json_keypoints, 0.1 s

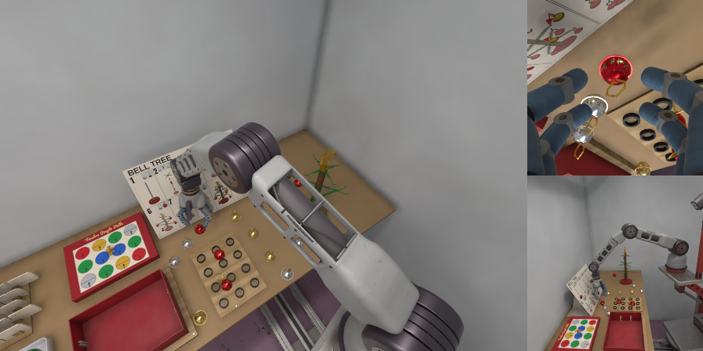R 867 40 82, -12 16 -98, -77 -64 -1, 46, tips 19 -31 146, 18 31 146, -18 31 146, -18 -31 146. Base. Camera 360 223 939, 43 -46 -78, -73 -68 0
{"arm": {"points": [881.4, 20.7, 199.1, 892.1, 60.6, 81.8, 841.5, 18.5, 81.3], "thumb": [18.8, -31.1, 145.9], "index": [18.4, 30.7, 146.0], "middle": [-18.4, 31.0, 146.5], "ring": [-18.4, -31.1, 146.3]}, "base": [0.0, 0.0, 0.000]}

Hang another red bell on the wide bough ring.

{"arm": {"points": [880.4, 20.9, 172.0, 890.2, 61.1, 54.6, 839.4, 19.5, 54.5], "thumb": [18.8, -31.2, 145.9], "index": [18.4, 30.9, 146.0], "middle": [-18.4, 31.2, 146.5], "ring": [-18.4, -31.3, 146.3]}}
